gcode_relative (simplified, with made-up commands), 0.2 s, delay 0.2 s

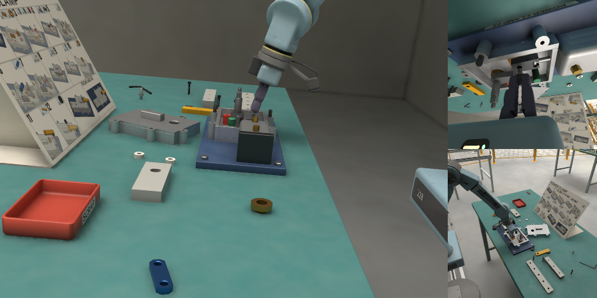R 525 -121 81, 27 0 -96, 0 100 0, 6. Base. Camera 571 902 317, 1 -95 -31, -100 -4 8

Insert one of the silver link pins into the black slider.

G91 G1 X-0.3 Y-0.1 Z-3.3 A0.0 B0.0 C0.0 S0.5
